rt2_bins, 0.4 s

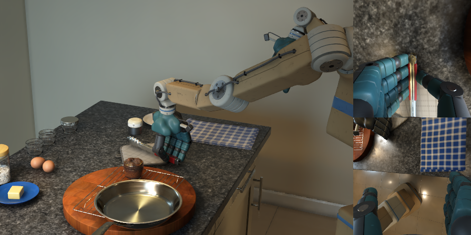R 623 6 281, -1 42 -91, 73 -62 -30, 156, tips 0 -96 181, 43 93 184, 14 93 184, -14 93 184, -43 93 184. L 645 433 40, 8 -8 -99, -42 90 -11, 12, tips 0 20 179, 43 -17 182, 14 -17 182, -14 -17 182, -43 -17 182. Camera -1079 1159 908, 86 -37 -36, -39 -92 2

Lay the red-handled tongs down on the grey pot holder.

0 128 128 128 128 128 128 0 128 128 128 128 128 128 128 128 128 128 128 128 128 128 128 128 128 124 128 128 123 255 128 128 128 128 128 128 128 128 128 128 128 128 128 128 128
